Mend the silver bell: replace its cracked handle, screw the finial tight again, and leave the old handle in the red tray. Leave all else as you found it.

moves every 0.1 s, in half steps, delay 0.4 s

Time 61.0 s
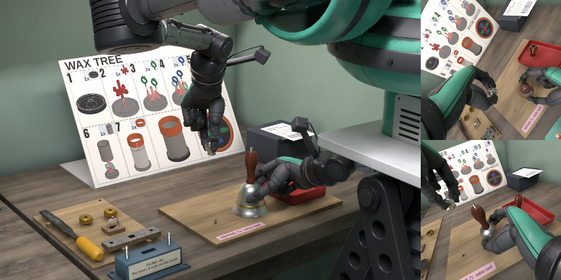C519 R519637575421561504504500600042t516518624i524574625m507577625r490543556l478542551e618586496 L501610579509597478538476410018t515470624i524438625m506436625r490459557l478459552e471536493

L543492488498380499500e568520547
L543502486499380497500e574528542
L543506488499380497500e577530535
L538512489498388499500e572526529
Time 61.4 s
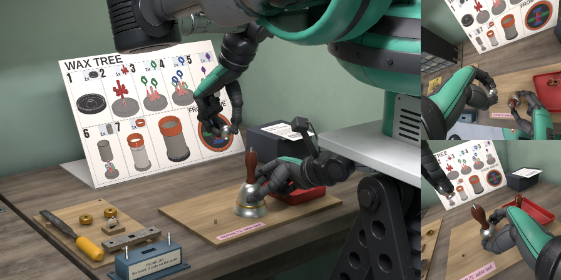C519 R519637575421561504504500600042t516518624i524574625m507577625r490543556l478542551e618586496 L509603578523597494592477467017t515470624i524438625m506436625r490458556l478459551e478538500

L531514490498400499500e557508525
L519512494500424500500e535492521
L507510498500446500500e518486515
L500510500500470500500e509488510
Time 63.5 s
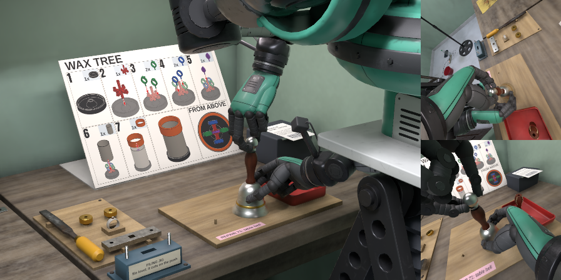C519 R520637575421561504504500600043t517518625i524574625m507576625r490543556l478542551e618586496 L519610575517597518568476569017t516469624i524438625m506437625r490457556l478459551e497540510

L500504506499624502500e445472475
L500504504500624500500
Rt495517497 L500504504498624499500
L500504504497622501500e457476473
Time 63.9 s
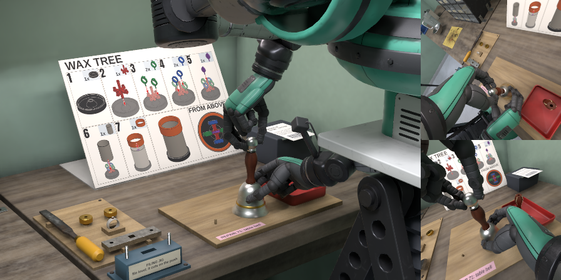C519 R520637575421561504504500600043t517518625i524574625m507576625r490543556l478542551e618586496 L519610576524597499597476496017t516469624i524438625m506437625r490457556l478459551e487537506

L501504503497622501500
L502506501498622499500
L502506501498618499500e478488483
L502506501501614498500
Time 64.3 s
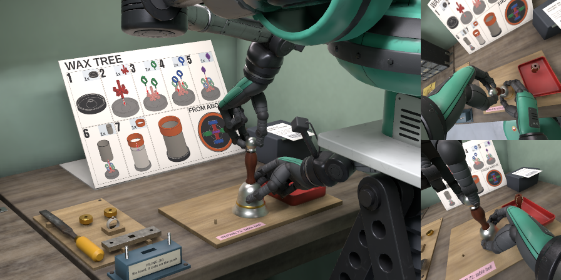C519 R520637575421561504504500600043t517518625i524574625m507576625r490543556l478542551e618586496 L519610576515597481561476425017t516469624i524438625m506437625r490457556l478459551e477531501

L500504500499610497500
L500506500498608499500
L500506500498608499500t498486496
L501504498498610499500
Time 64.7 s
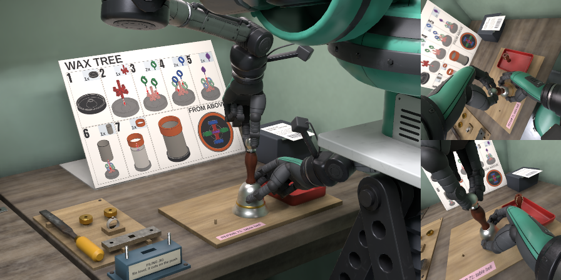C519 R520637575421561504504500600043t517518625i524574625m507576625r490543556l478542551e618586496 L519610576496597476487475404017t516469624i524439625m506437625r490457556l478459551e473528498

L499504497498614499500
L499504497498618499500e540518530
L498504499496622499500
L496504499496622499500
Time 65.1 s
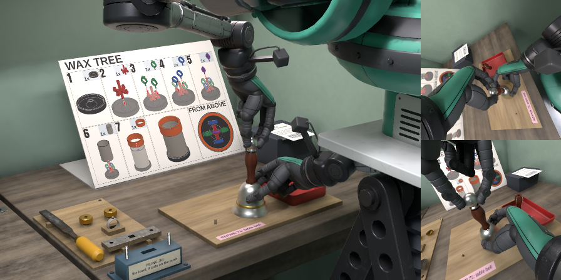C519 R520637575421561504504500600043t517518625i524574625m507577625r490543556l478542551e618586496 L519610575480597485425475438017t516469624i524439625m506437625r490457556l478459551e475531499

L496502499496624499500e566504540
L496502499496624499500
L496502500497624501500
L496502500497622501500e560506527
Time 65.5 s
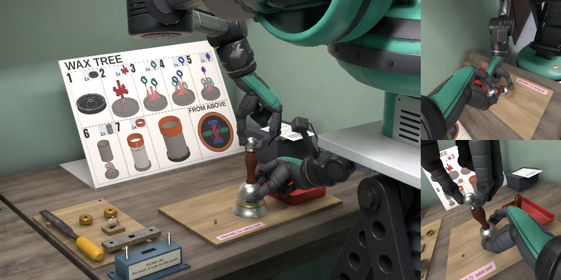C519 R520637575421561504504500600043t517518625i524574625m507577625r490543556l478542551e618586496 L519610575475597501403475503017t516469624i524439625m506437625r490457556l478459551e481534503

L496502500497622501500t499492498i499504499m500504498
Rt494517497i499493499 L496502500496622500500t500499500i500501500m500501500
L495502502497606503500t500501500i500499500m500499500
L497502501497562501500t500501500i500498500m500499500
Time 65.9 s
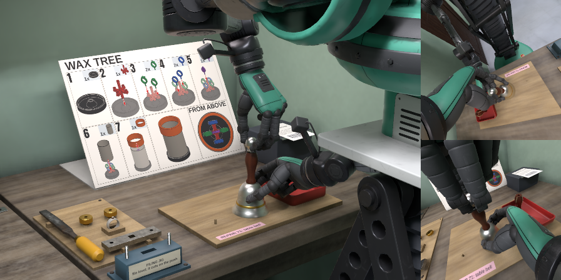C519 R520637575421561504504500600043t517518625i524574625m507577625r490543556l478542551e618586496 L519610575486597522446475581016t516469624i524438625m506437625r490457556l478459551e496534512

L497502501497522501500t499502500i500498500m500498500
Lt500502500i500497500m500497500
Lt500503500m500497500
hold
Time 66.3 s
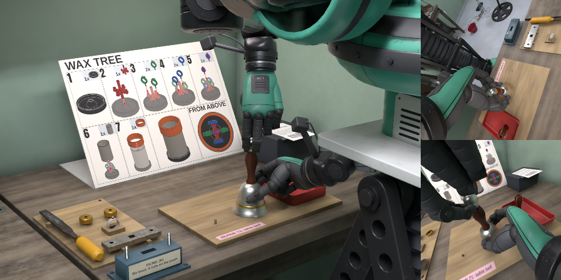C519 R520637575421561504504500600043t516518625i524574625m507577625r490543556l478542551e618586496 L519611575503597525510475596020t516471624i524437625m506435625r490457556l478459551e499534513

Rt495519496i499492499m499489498 L502500501500496500500t499501500i500497500r500501504l500500502
Rt497532491i498485497m499483495r500500501l501500501 L502500501500460500500t499501500m500499500l500501503
Rt499544483i498479494m499477492 L504500501503414499500r500502507l501502506
L503500503503382499500
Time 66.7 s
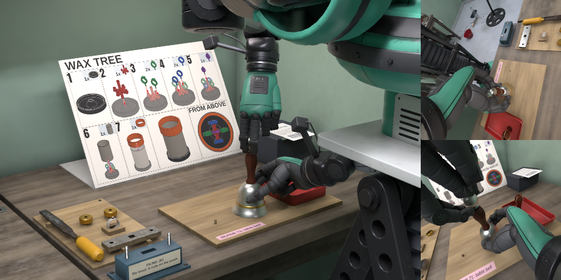C519 R520637575421561503504500600043t516518625i524574625m507577625r490543556l478542551e618586496 L519611575503597524511476596026t516474624i524434625m506432625r490457556l478459551e500534513

Rt499542484r500500499l500500499 L503500503503374499500r500500504l500500503
Rt499540486i497481495m498478493 L503502503501372498500r500500502l500500502
Rt498536488i497483496m498481495 L503502503501372498500r500500502l500500502
Rt497532490i497485496m498483495 L500500504503372499500e434518459
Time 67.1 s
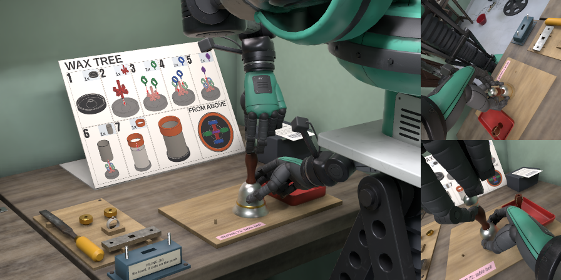C519 R520637575421561503504500600041t516519624i525573625m508577625r490543557l478542552e618586496 L519610575491597523465475590028t515475624i524432625m506432625r490459562l479461556e498536512

Rt496527492i497488497m499485496 L500500504502374501500r500500502
Rt496523494i498489498m499487497 L500500504503374499500r500501501
Rt496522495i498490498 L500502506503372499500e443506451
Rt496525494i498489498m499486497 L498502506503374499500
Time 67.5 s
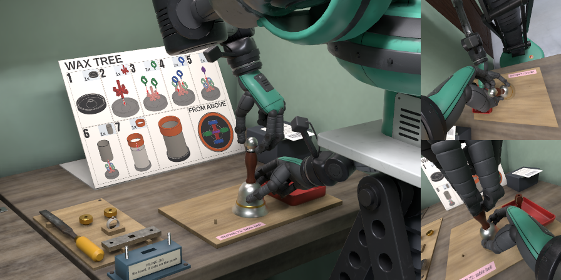C519 R520637575421561503504500600041t516519625i525574625m507577625r490543556l478542551e618586496 L519611576477597507408475530028t515475624i524432625m506431625r490459565l478461559e488540505

Rt497530492i498486497m499484496 L498500506503376499500
Rt498533491i498485497m499482495 L499500504503378499500e478520466
Rt499536488i498483496m499480494 L499500504503378499500
Rt499537488 L497500503503376499500
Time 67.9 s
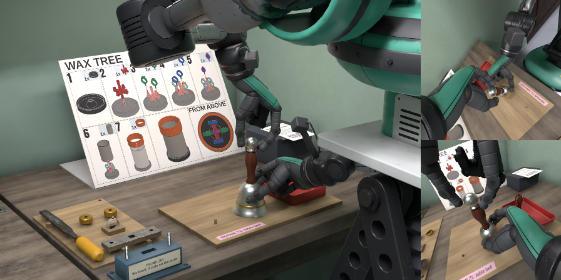C519 R519637575421561503504500600042t516518624i524574625m507577625r490543556l478542551e618586496 L519611576479597487418475449028t515475624i524432625m506431625r490460566l478460559e477542497

Rt498536488 L495500502502374501500
Rt498535489m498481494 L495500502500372500500
L497500501500372500500
Rt498532491i497485497m498482495 L496500500500372500500e543516529
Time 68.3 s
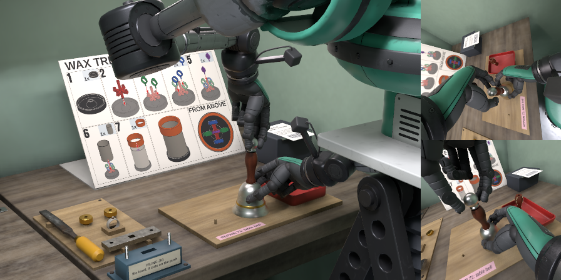C519 R520637575421561503504500600041t516519624i525574625m508577625r490543556l478542551e618586496 L519610576496597476483476404028t515475624i524432625m506431625r490460566l478460559e475545491

Rt498531491i498486497m499483495 L496500499500372500500e547510534
Rt498530492 L496500499499372502500
Rt497529492i498487497m499484496 L500500496500372500500
Rt497528492 L500500496500372500500e571516533
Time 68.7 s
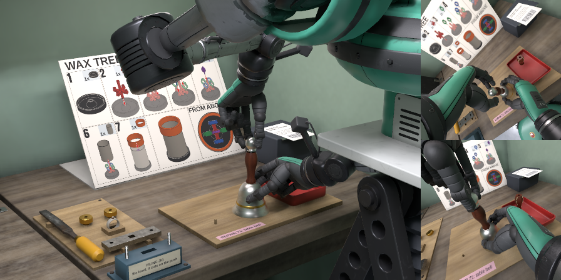C519 R519637575421561503504500600041t516519624i525573625m507577625r490543556l478542551e618586496 L519610576516597482562476426028t515475624i524432625m506431625r490460566l478460559e481550494

Rm499485496 L500500494498372499500
Rt497528493 L502502494498372499500t500495500i500505500m500504500e556482540
Rt498529492m499484496 L504504495498372499500e535460543
Rt498530492i498486497 L499498497499402502500i500505500m500504500e517456536
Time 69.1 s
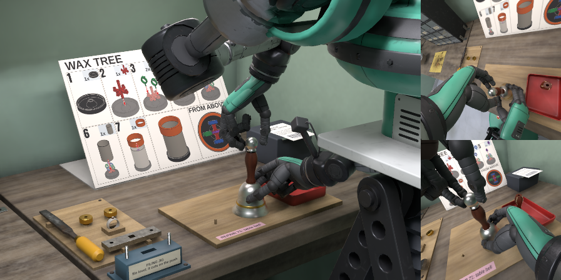C519 R520637575421561503504500600042t516519624i524574625m507577625r490543556l478542551e618586496 L519610576525597502597475500028t515475624i524432625m506431625r490460566l478460559e492554500

L498498499500450500500t500501500i499500500m500499500
L498498499500486500500t502482494i498509497m499508497r500499499l500500499
Lt503469488i498515495m499514494r500500497l501500497
Lt502479493i499511497m499510497
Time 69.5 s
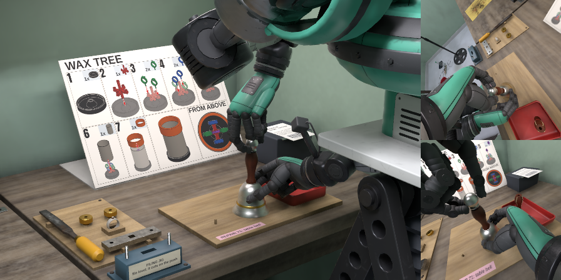C519 R520637575421561504504500600042t516519624i524574625m507577625r490543556l478542551e618586496 L519611575516597518566476572021t515471624i524436625m506435625r490460566l478460559e500549507

L499500502498512499500t502478492i498511496m500509496r500500497e493492502
L496500505498556499500t502477491r500500497l500500498e465468502
L496500505498600499500t502479492i498510496m500508496r500500497l500500498e444460496
L494500504497624501500t501482494i499510497m500508497r500500497l500499498
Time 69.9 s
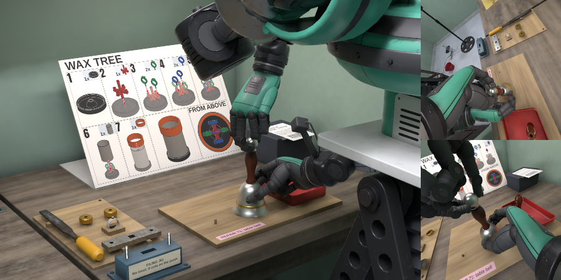C519 R519637575421561503504500600042t516518624i524573625m507576625r490543556l478542551e618586496 L519610575515597519561476576016t515469624i524438625m506437624r490460564l479460557e501548508

L496502505497630501500t501480493i499511497r500500497l500499498
L498502506498632499500t501478492i498512496m500509496l500499498
L498502506498632499500t501476491i498512496m500510496r500499498l500499498
L500502506498630499500t501477491l500499498e443474470
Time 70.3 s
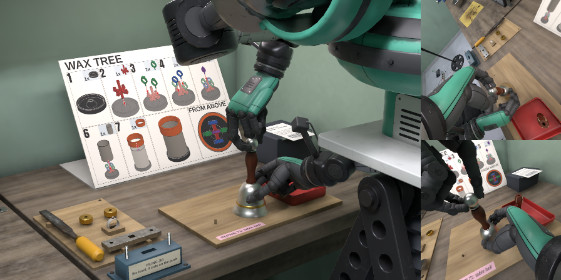C519 R520637575421561504504500600042t516518624i524574625m507576625r490543556l478542551e618586496 L519610575523597508592476532016t516468624i523437625m506437624r490460560l479460554e492542507

L500502506499630502500r499499499
L502504505500630500500t501478492r499499499
L503504503500630500500e464480476
L503504503498626499500
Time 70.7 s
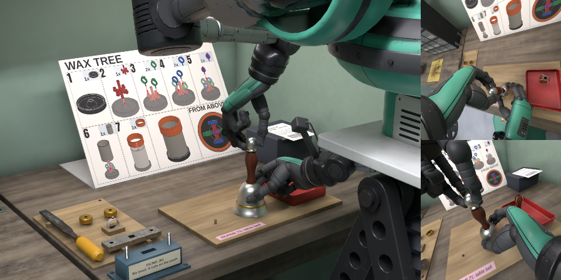C519 R519637575421561504504500600042t516519624i524574625m507577625r490543556l478542551e618586496 L519610575521597487582475448016t516468624i523437625m506437624r491459558l478459552e481538501

L504504501498622499500i498511496r500499499
L504504501498616499500
L504504501499612497500
L503504499499610497500
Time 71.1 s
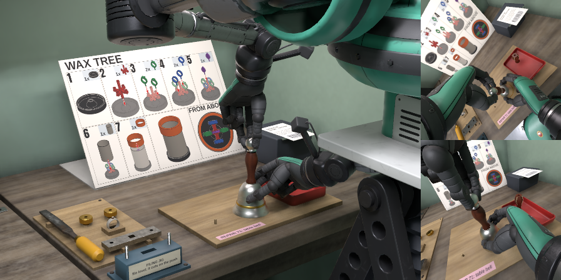C519 R520637575421561504504500600042t516518624i524573625m507576625r490543556l478542551e618586496 L519610575502597476512475404016t516468624i524437625m506437624r490459557l478458551e473533497

L503504499499612497500e522512517
L503504499498616499500
L501502498498622499500
L501502496498628499500
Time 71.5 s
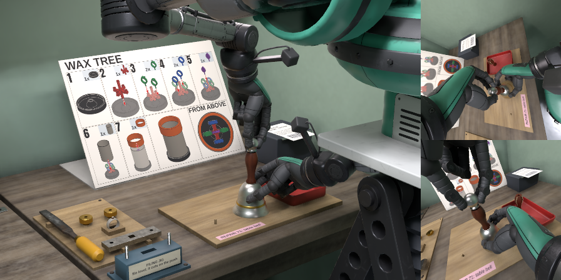C519 R520637575421561504504500600042t516518624i524573625m507576625r490543556l478542551e618586496 L519610575484597481441475423016t516468624i523437625m506437624r490458556l478458551e473534497

L500502496496630499500t500479492r500499499e562502544
L500502496496630499500
L497502497496630499500
L497500497497630501500t500486496i499507498m500506498
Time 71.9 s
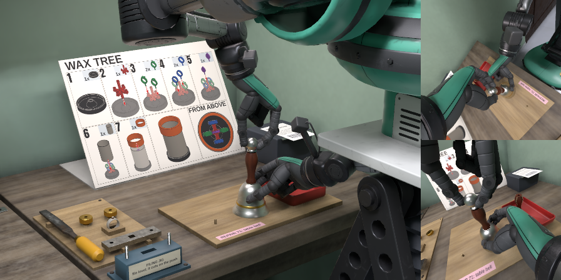C519 R520637575421561504504500600042t516518624i524573625m507576625r490543556l478542551e618586496 L519610576475597499404475491016t516468624i523437625m506437624r490458556l478458551e481536502

L494500498497632501500t500496499i500502499m500501499
L496500499497602501500t500501500i500499500m500499500
L500500500498512499500t500501500i500498500m500498500
L501502503500424500500t500501500i500498500m500498500
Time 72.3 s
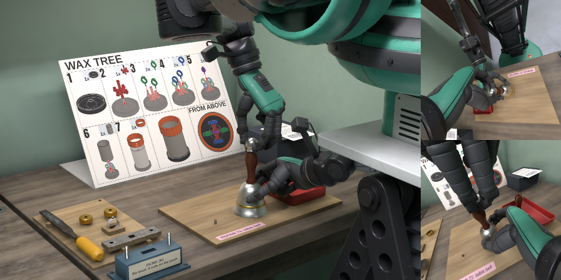C519 R520637575421561504504500600042t516518624i524573625m507576625r490543556l478542551e618586496 L519611576482597516425476562016t515468624i523437625m506437624r490457556l478458551e491536509

L503502503502378501500t500501500i500497500m500498500
L502502505503368499500t501502499m500498500
Rt498531491 L502500505503368499500i500499500
L502500507503368499500r500501501
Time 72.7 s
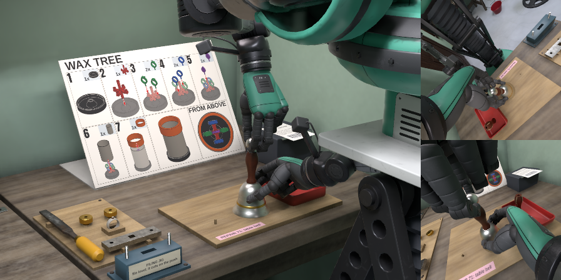C519 R520637575421561504504500600042t516518624i524573625m507576625r490543556l478542551e618586496 L519611575489597522456476586021t515471624i523436625m506435625r490457556l478458551e498535512

L502500507503368499500t500502500i500499500r500503503l500501501
Rt498532491m499483496 L500500506503370497500t500502501m500499500r500502506l500502505e441504452
L500500506503376497500i500498500r500501504l500501504
L498500506504382500500t500501501i500499501m500499501r500500503l500501503e458484469
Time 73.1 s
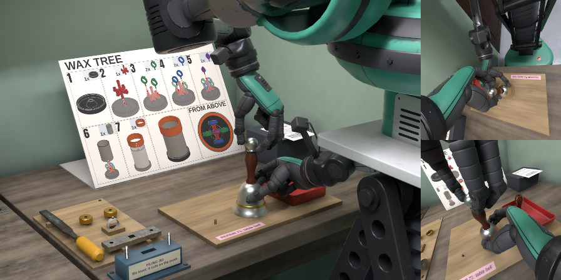C519 R519637575421561504504500600042t516519624i524573625m507577625r490543556l478542551e618586496 L519611575475597502404474510025t515473623i523433625m506433624r490457556l478458551e485540504

Rt498531491 L498500506503384499500r500499504l501502503
L496500505503382499500l501501503
L497500503503380499500
L497500503503378499500r500500502l500500502e506506502
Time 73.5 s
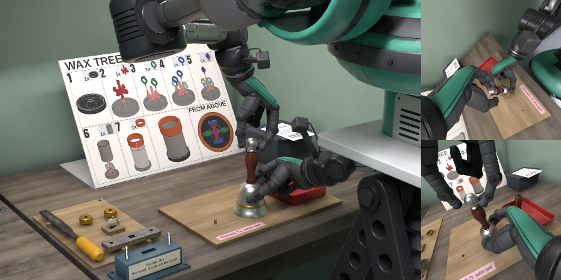C519 R519637575421561504504500600042t516519624i524574625m507577625r490543556l478542551e618586496 L519611575482597483429475434028t515475624i523432625m506432625r490459561l478460555e475540496

L497498503503374499500
L497498503502370501500r500501501l500500501
L496500500500368500500r500501501e542524526
L496502499500370500500
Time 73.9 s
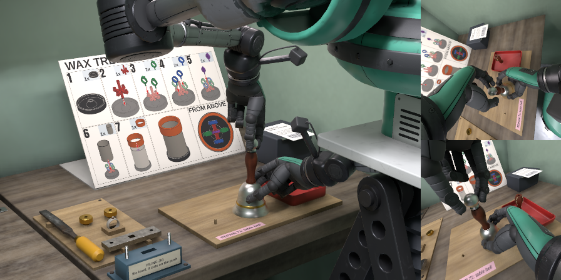C519 R519637575421561504504500600042t516519624i524573625m507577625r490543556l478542551e618586496 L519611575500597476500476403029t515475624i523432626m506431625r490459565l479461558e473540494

L496500499500370500500
L499500497500368500500e563524532
L500500496500368500500
L501500496500370500500i500502500m500501500
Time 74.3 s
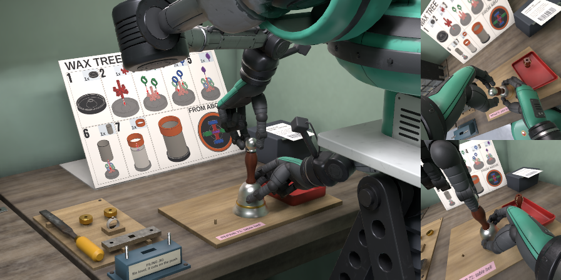C519 R520637575421561504504500600042t516519624i524573625m507576625r490543556l478542551e618586496 L519611576519597485575476439029t515475624i523432626m506431625r490460566l478461559e480544498

L504502495498370499500t500495500i500506500m500505500e564504530
L504502495500370500500m500505500e546474536
L501500498500400500500t500495500m500506500e527466531
L498498499500448500500t500499500m500501500
